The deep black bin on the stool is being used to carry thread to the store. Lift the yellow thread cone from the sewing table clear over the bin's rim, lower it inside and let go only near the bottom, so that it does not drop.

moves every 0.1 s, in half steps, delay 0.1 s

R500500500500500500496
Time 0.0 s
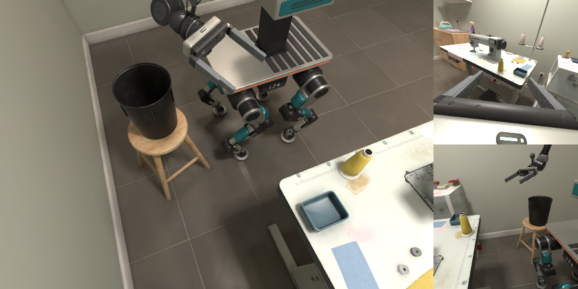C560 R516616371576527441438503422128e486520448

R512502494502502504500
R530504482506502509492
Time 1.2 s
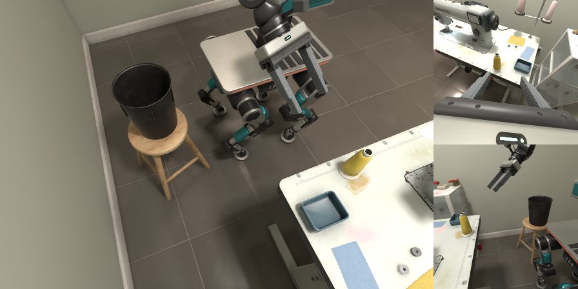C560 R558620346545567441420501440085e522502441

R597516451523522519494e589504468
R588520452521520515500e613508465
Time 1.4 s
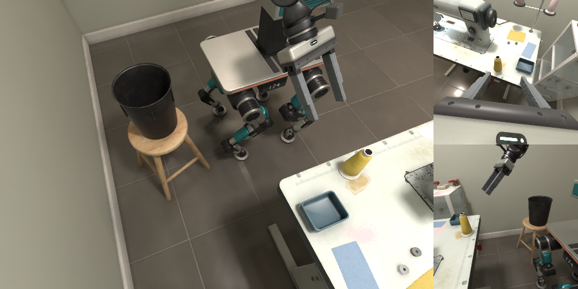C560 R566622342538574444417501445079e528503439

R583522453520518514500e644514468
R580526454518516513500e661526470
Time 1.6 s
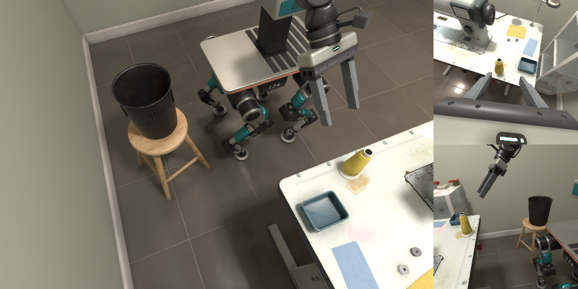C560 R574624337531579448413501450079e539504435

R577536454518516513500e667542472
R574548455519516511500e659560471
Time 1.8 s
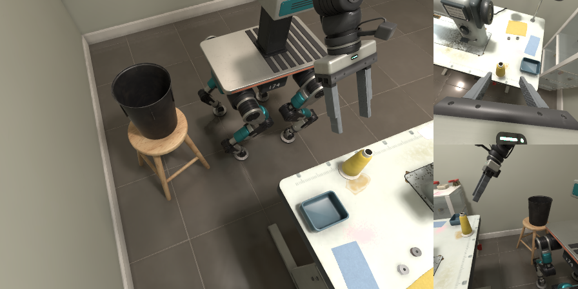C560 R579626334528582450412501453079e553506433

R561554455516514509500e628568469
R545556461511512508500e593566470
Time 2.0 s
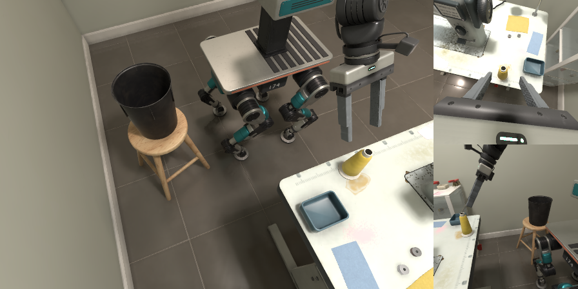C560 R585631330523585454410501456079e565512430

R529550469507508505500e559556473
R518540478503506502500e532542479
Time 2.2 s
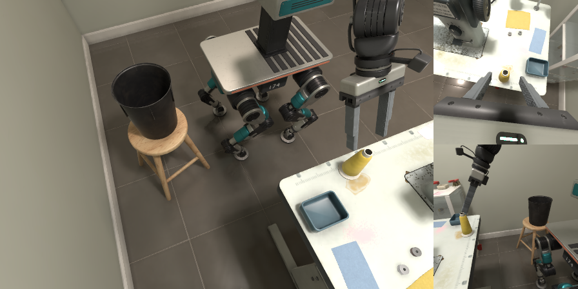C560 R588635327520587455409500459079e571517427

R509526487
hold
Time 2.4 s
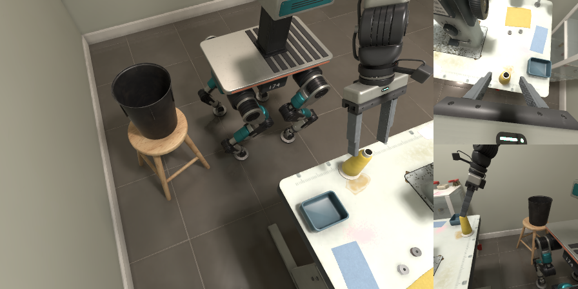C560 R589638326520587456408500460079e573520426

hold
hold
